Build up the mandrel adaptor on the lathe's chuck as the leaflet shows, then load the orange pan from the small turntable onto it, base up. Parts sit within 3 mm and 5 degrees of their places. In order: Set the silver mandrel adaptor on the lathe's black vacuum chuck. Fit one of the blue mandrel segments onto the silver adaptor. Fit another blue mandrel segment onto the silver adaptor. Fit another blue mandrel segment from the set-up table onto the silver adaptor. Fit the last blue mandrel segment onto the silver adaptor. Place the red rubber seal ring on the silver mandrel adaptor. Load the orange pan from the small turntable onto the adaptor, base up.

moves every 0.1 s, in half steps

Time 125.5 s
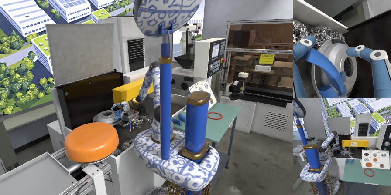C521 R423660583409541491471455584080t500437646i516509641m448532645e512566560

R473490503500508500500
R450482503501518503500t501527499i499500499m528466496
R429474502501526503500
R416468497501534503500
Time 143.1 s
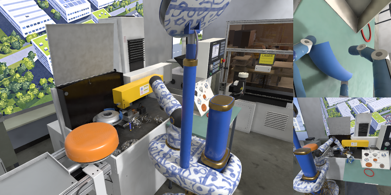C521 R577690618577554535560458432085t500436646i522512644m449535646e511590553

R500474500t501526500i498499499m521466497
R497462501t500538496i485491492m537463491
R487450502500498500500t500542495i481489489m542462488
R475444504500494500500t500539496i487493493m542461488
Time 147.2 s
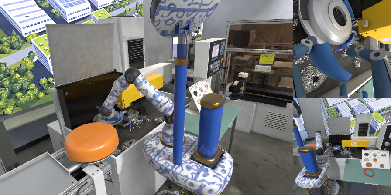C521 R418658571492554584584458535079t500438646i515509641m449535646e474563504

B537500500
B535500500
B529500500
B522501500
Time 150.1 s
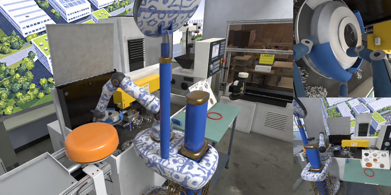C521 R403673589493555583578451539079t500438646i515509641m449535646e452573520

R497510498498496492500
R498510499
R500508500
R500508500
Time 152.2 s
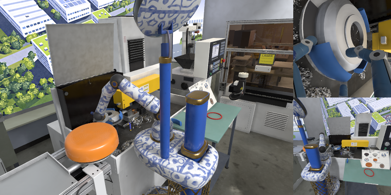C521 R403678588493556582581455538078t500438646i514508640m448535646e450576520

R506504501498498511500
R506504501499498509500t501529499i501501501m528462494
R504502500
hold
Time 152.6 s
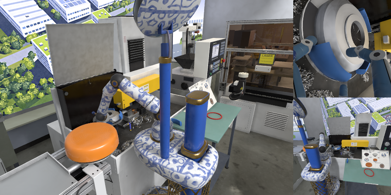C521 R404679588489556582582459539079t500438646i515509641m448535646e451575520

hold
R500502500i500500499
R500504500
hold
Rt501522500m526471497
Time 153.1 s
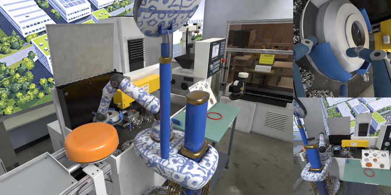C521 R404679588489556582583459539079t500438646i515509640m448535646e450576520

Rt500507500m509491501
Rt500499500m500500501
Rt500499500i501501501m498499501
Rt500498500i502501501m499498501
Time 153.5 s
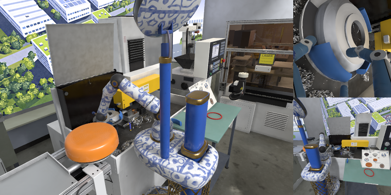C521 R404679588489556582583459539082t500437646i515509640m446539646e450576520

R500502500t500497500i503502501m500498501
Rt500494500i508505502m497499501
Rt500489500i521512504m491500501
Rt500485500i530517505m486502500
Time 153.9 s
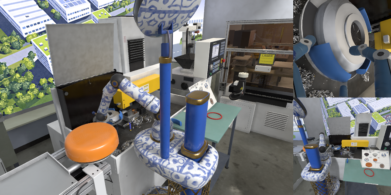C521 R404679588489556582583459539094t500435646i525515643m440539646e451575520

Rt500483499i530517504m488501500
Rt500483497i524513501m488500499
Ri514508500
Rt500488496i507504499m490498497
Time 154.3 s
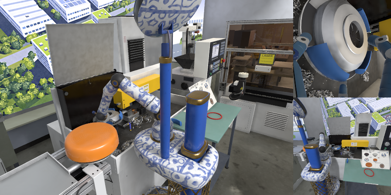C521 R404678588489556582583460539128t500427648i557533647m434542648e451575520

Rt500502498m497496498
Rt500504499m504494499
Rt500502500m502495500
Rt500510502i488493502m508491504
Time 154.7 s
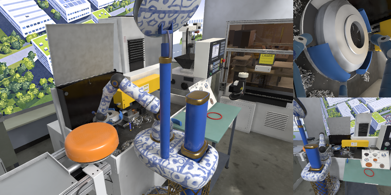C521 R403678588489556582583460539126t500429647i559534647m438540647e451575520

Rt500514502i480489501m513489504
R501502503t500507502i490494502m507492503
R501492503t500490501i511507502m494500500
R501480503t500483499i525514499m487503498
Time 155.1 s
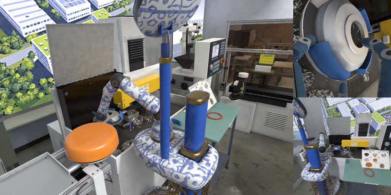C521 R404678588489556582582459539114t500433649i549529650m440537649e451575520

R500468500i522512497m488504497
R500456496t500491498
R502448489t500496499m497501499
R502444485
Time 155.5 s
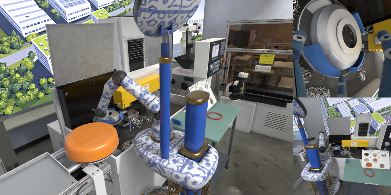C521 R404669587489556582582459539142t500418647i571540647m429541647e455569519

R502450485
R502462489
R501474494t500501500
R499486497
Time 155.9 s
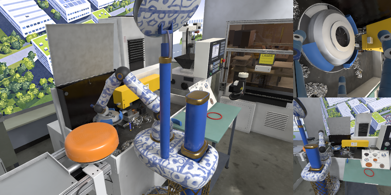C521 R404661585489556582582459539142t500418647i571541647m429541647e460563517

hold
hold
hold
B496500500
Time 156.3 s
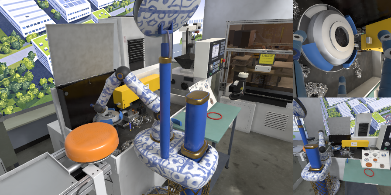C521 R404660585489556582582459539142t500418647i571541647m429541647e460563517

B484499500
B468499500
B456499500
B449498500
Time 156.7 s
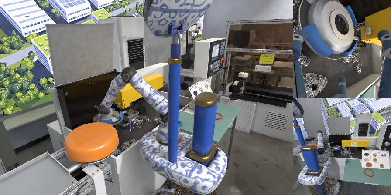C521 R416660576489556582582459539142t500418647i571541647m429541647e470563510

B450498500
B456498500
B470499500
B486500500
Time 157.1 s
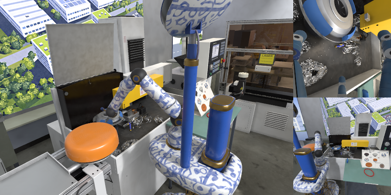C521 R429660566489556582582459539142t500418647i571541647m429541647e484563499

hold
hold
hold
hold
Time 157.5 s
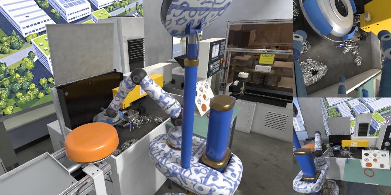C521 R429660566489556582582459539142t500418647i571541647m429541647e485563498

hold
R510500511500502500500
R522502522500506500500
R541504541500510500500
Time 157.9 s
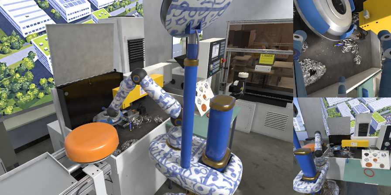C521 R432661569491556582583459537142t500418647i571541647m429541647e485563499

R558506555500512500500
R576506568500516500500
R588506575500520500500
R598506574500520500500
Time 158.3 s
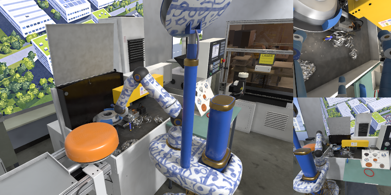C521 R449662584502556583587459526142t500418647i571541647m429541647e488562505

R603506570500520500500
R604504564502520501500
R605506558500520500500
R609506551501522498500
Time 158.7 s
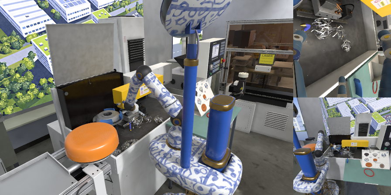C521 R472664597514556582590459513142t500418647i571541647m429541647e492562511

R614506546501522498500
R615508542500520500500
R616506536500520500500
R616506527501522498500
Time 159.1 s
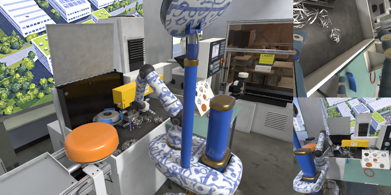C521 R496665606526555579591459499142t500418647i571541647m429541647e496561518

R621506523501522498500
R623508517500522500500
R621506511500522500500
R621506504501522498500
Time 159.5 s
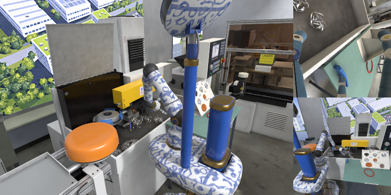C521 R523667609539555574590458484142t500418647i571541647m429541647e502561523

R621506499501522498500
R621508492500522500500
R618508486500522500500
R608506482500520500500
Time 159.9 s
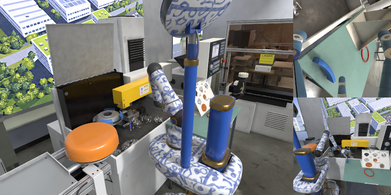C521 R549669607550555567586458470142t500418647i571541647m429541647e508562529

R592504482500518500500
R564504486501514498500
R540502491501508498500
R519502495
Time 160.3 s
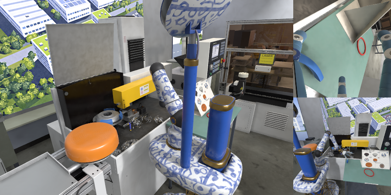C521 R561669605556554563583458463142t500418647i571541647m429541647e512562533

R506500497
hold
hold
R498510499
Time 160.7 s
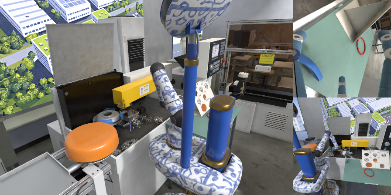C521 R561670604556554563583458463142t500418647i571541647m429541647e513562533

R498522499500502500500
R497538501
R496552500
R496560500
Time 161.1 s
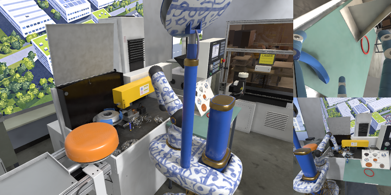C521 R561679604556554562582458462142t500418647i571541647m429541647e511568538

R496560500
R498552499499500502500
R500538500
R500522500
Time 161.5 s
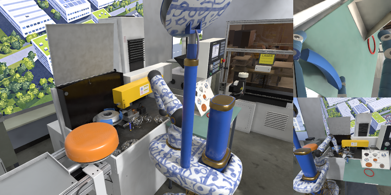C521 R560689604556555562582458462142t500418647i571541647m429541647e509577545

R499512497
hold
R500502500
hold
hold
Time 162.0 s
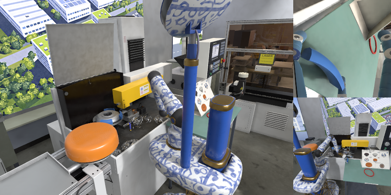C521 R560690604556555562583458462142t500419647i571541647m429541647e508579546

Rt500503500i498499500m503499500
Rt500508500i493496500m508496500
Rt500512500i490494500m510494500
Rt500510500i490495500m509495500
Rt500507500i491495500m496502500
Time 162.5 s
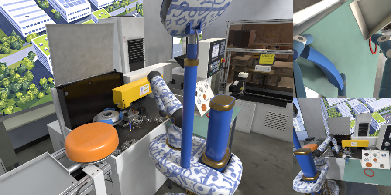C521 R560690604556555562583458462122t500432647i559534647m440535647e509579546

Rt500505500i491495500
Rt500505500i491495500
Rt500506500i491495500
Rt500507500i490495500
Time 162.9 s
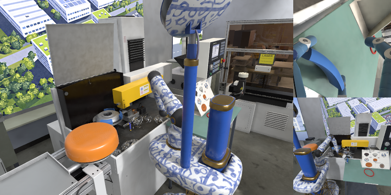C521 R560690604556555562583458462115t500438647i548528647m432539647e508579546

Rt500507500i491495500m499500500
Rt500494500i496498500
Rt500493500m501500500
Rt500509501i484490497m520488505
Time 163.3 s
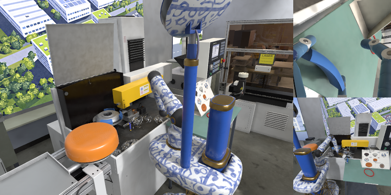C521 R560690604556555562583458462111t500436647i542524647m433539647e508579546

Rt500529498i466480488m541476503
Rt500540493i459476479m553469496
Ri473484485m546465495
Rt500538491i487492493m540455489
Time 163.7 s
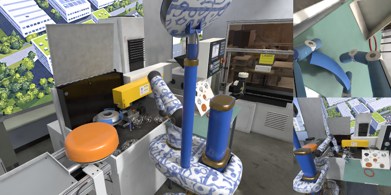C521 R560690604556555562583458462064t500448646i502501630m454548648e508579546

Rt500534492i499500504m534450490
Rm531448491
hold
Rt500530494m526448494
R500498500t500532494i499499499m528447493
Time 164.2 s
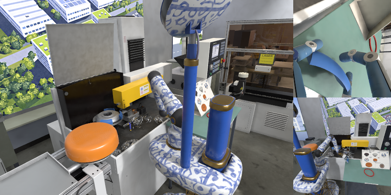C521 R560690604556555562583458462063t500450645i502501634m454547646e508579546

R500494500i498499498m528446492
R501488498m527445493
R501476498t501532493i501500500m524445493
R497462501t501531494i502501502m522445494
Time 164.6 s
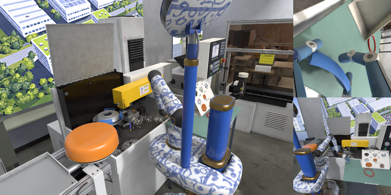C521 R560687604556555562583458462063t500449645i501501633m454547646e509576544

R488448505500496500500t501530494i503502502m520445494
R476440514500488500500t501529495m520445495
R454442524498476499500
R430450533498466499500t501531494i499499499m527447494
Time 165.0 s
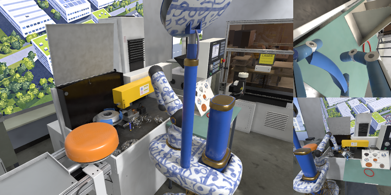C521 R555676607550555567586458470068t500449645i503502635m444542646e511567536

R405462539500456500500
R390472542502450501500t501527496i503501502m529457498
R378474537502444501500t501523497i507504504m527463500
R375474526500444500500t501520498i509506506m525466502
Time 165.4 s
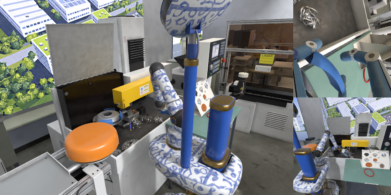C521 R532669615524555580591458501072t500448646i506503636m437538645e512561531

R373474515500444500500t501519498i508505504m524468502
R371476505499444502500t501518498m524469502
R373476495499444502500t501520498i500500499m528468502
R374474486499444502500t501523497i496498497m531467501
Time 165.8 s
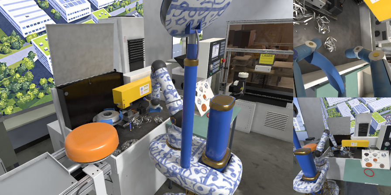C521 R504663617491555583583457537079t500447646i513508640m436537645e515557528

R374476477499444502500t501526497i494496496m535465500
R375476468499444502500m536465499
R378476456499444502500t501526497i498499500m536465500
R384474445499442502500t501524497i501501501m534465500
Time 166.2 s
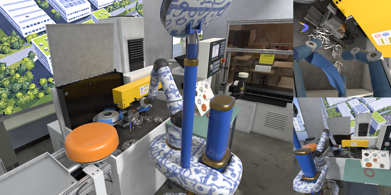C521 R477658610460555574562457565074t500447646i507504636m437538645e519554525

R389474437499442502500t501523497i503502502m532466501
R394474433499444502500t501522498m531466501
R406478431498448503500t501521498i503501502m530467502
R424482436498454503500t501521498
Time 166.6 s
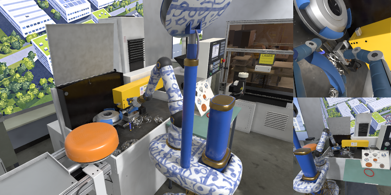C521 R454653595435555553533457584076t500447646i510506638m437538645e524553525

R449486453499466502500t501522498i501500500m530467501
R466490471497478501500t501522498i499500499m531467501
R481496484m532467501
Rt501524497i498499499m534466500
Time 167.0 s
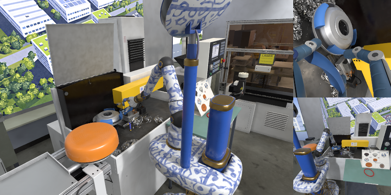C521 R446650588427555541518458589077t500447646i510506638m437538645e526553526

R501500498500498500500i498499499m535465500
hold
hold
Ri501500500m533466500
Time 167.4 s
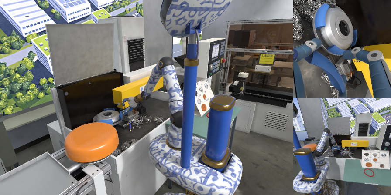C521 R446651588427555540518458589075t500447646i509505637m438539645e526553526

B505500500
B513500500
R496502502 B523501500
B531501500
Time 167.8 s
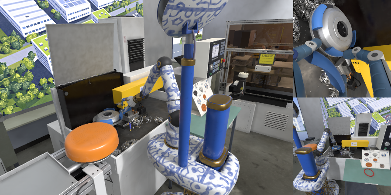C521 R442650591426555540518458589075t500447646i510505637m438539645e522553529

B535501500
B538501500
B538502500
B536502500
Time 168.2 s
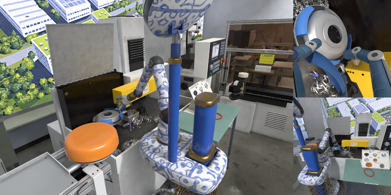C521 R429651600427555540518458589075t500447646i510505637m438539645e510553539

B529501500
R504496498 B521500500
B511500500
hold
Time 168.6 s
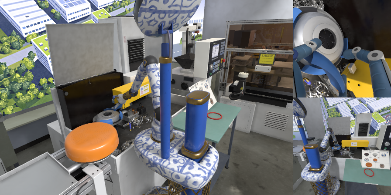C521 R421651606427555540517458589075t500447646i510505637m438539645e502553544

hold
hold
hold
R487502502500496500500
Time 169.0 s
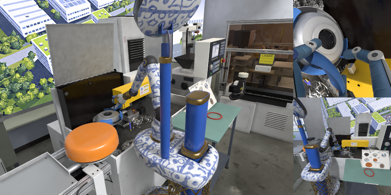C521 R421651606427555540518458589075t500447646i510505637m438539645e502553544

R469504505500490500500
R443508510500482500500m534465500
R418514512500472500500
R395518512500464500500
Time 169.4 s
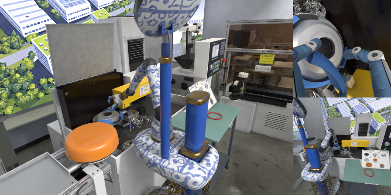C521 R410653607422555530506458591075t500447646i510505637m439539645e501559553

R384520515499458502500e471584576
R380520515501456503500
R384524508500456500500
R395530501501462498500
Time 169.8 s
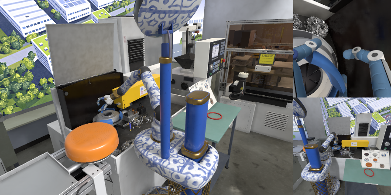C521 R384657610416554505478458588075t500447646i510505637m439539645e488577564

R409536497501472498500
R429540495500482500500
R446544494502490501500
R465542496
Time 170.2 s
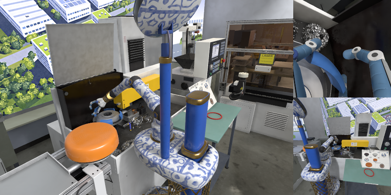C521 R368665609417555491464458584075t500447646i510505637m439539645e474593566

R479536497
R489526498
R496516500500500500500
hold
